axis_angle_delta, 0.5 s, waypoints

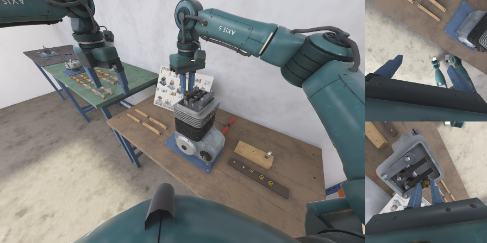R 523 -79 360, 0 1 -100, -42 91 1, 21. L 525 183 386, 0 0 -100, -46 -89 0, 110. Base. Head -7 43. Camera 112 -11 582, 73 -9 -68, -13 -99 0

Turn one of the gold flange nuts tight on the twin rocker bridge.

right position: 0.0 0.1 0.0; rotation: -0.03 0.00 1.00 3.3; gripper: 0.8
left position: 0.0 -0.1 0.1; rotation: 0.73 0.63 -0.28 0.3
base: 0.0 0.0 0.0
head: 0.2 0.0
